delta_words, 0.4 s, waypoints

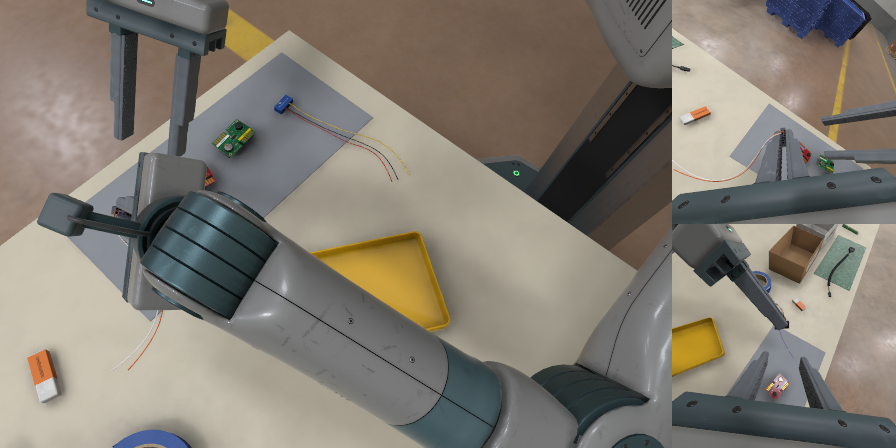R -197 478 349, -22 84 -49, -94 -5 35, 56. L -211 495 258, -53 70 48, 13 -50 86, 8. Camera 657, 3 89 45, 100 -3 0

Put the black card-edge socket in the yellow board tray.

R left 9 up 14 near 40 tipnear 2 ccw 14 tipleft 2 L right 0 tipaway 0 close 8
